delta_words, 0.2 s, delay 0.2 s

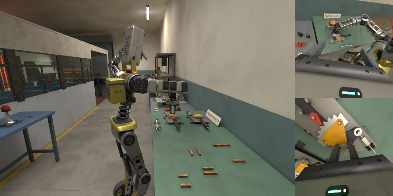R 226 431 1264, 0 100 0, -85 0 53, 27. L -38 -78 1369, 59 70 -40, -45 -14 -88, 110. Base. Camera 495, -1 22 98, 100 2 0

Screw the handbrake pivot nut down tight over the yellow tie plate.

R right 0 tipaway 0 close 27 L right 0 B500500500
